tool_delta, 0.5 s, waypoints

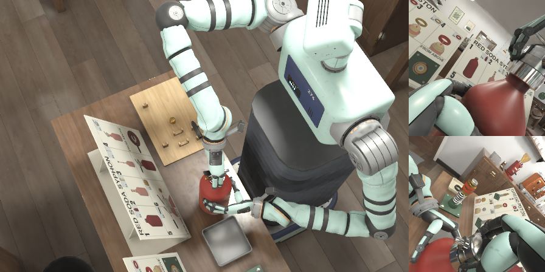R 63 1424 506, -1 100 0, 2 0 -100, 39, tips 12 15 104, 18 67 105, 4 66 105. L 71 1530 494, -66 9 75, 75 0 66, 81, tips 13 14 102, 18 -91 103, 3 -91 105. Base. Camera 1677, 2 91 40, 100 -2 0

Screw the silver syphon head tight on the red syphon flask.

R500502501500500621484t502506500i500495500m500496499 L500500501500500500496t499497501i500504501m500503501 B500500500
